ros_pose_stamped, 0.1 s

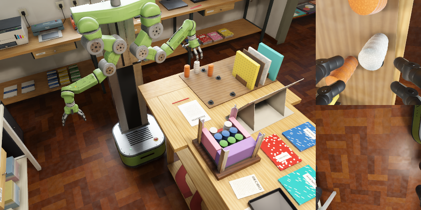R 128 -473 806, 2 -14 -99, 0 99 -14, 126, tips 18 -74 147, 18 74 147, -18 74 147, -18 -74 147. L 101 540 1010, 27 15 -95, -96 3 -27, 63, tips 19 40 147, 18 -39 147, -18 -39 146, -18 39 147. Base. Camera 1455 -315 2070, -67 25 -70, 40 92 -6
right_pose: {position: {x: 0.1277, y: -0.4732, z: 0.8060}, orientation: {x: -0.001, y: 0.998, z: -0.068, w: 0.012}}
right_gripper: {position: 0.1261}
right_thumb: {thumb_x: 0.0184, thumb_y: -0.0739, thumb_z: 0.1467}
right_index: {index_x: 0.0184, index_y: 0.0737, index_z: 0.1467}
right_middle: {middle_x: -0.0184, middle_y: 0.0737, middle_z: 0.1467}
right_ring: {ring_x: -0.0184, ring_y: -0.0737, ring_z: 0.1467}
left_pose: {position: {x: 0.1008, y: 0.5398, z: 1.0097}, orientation: {x: -0.693, y: 0.703, z: -0.043, w: 0.152}}
left_gripper: {position: 0.0631}
left_thumb: {thumb_x: 0.0185, thumb_y: 0.0397, thumb_z: 0.1466}
left_index: {index_x: 0.0184, index_y: -0.0394, index_z: 0.1469}
left_middle: {middle_x: -0.0184, middle_y: -0.0393, middle_z: 0.1463}
left_ring: {ring_x: -0.0184, ring_y: 0.0392, ring_z: 0.1469}
base: {forward: 0.0000, left: 0.0000, turn_left: 0.000}

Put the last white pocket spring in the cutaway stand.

right_pose: {position: {x: 0.1275, y: -0.4731, z: 0.8061}, orientation: {x: -0.001, y: 0.998, z: -0.068, w: 0.012}}
right_thumb: {thumb_x: 0.0184, thumb_y: -0.0738, thumb_z: 0.1467}
right_index: {index_x: 0.0184, index_y: 0.0736, index_z: 0.1467}
right_middle: {middle_x: -0.0184, middle_y: 0.0736, middle_z: 0.1467}
right_ring: {ring_x: -0.0184, ring_y: -0.0736, ring_z: 0.1467}
left_pose: {position: {x: 0.1008, y: 0.5400, z: 1.0064}, orientation: {x: -0.694, y: 0.703, z: -0.046, w: 0.146}}
left_gripper: {position: 0.0544}
left_thumb: {thumb_x: 0.0185, thumb_y: 0.0347, thumb_z: 0.1467}
left_index: {index_x: 0.0184, index_y: -0.0344, index_z: 0.1469}
left_middle: {middle_x: -0.0184, middle_y: -0.0343, middle_z: 0.1463}
left_ring: {ring_x: -0.0184, ring_y: 0.0342, ring_z: 0.1469}
